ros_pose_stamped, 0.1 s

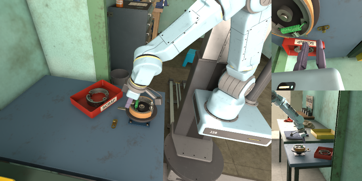R 287 -449 883, 0 -29 -96, 100 2 -1, 20. Camera 703 -364 1273, -79 -11 -61, -18 98 6
pose: {position: {x: 0.2870, y: -0.4487, z: 0.8834}, orientation: {x: 0.693, y: 0.705, z: -0.106, w: 0.102}}
gripper: {position: 0.0197}

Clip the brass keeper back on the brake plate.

pose: {position: {x: 0.3062, y: -0.4812, z: 0.8605}, orientation: {x: 0.699, y: 0.713, z: -0.036, w: 0.040}}
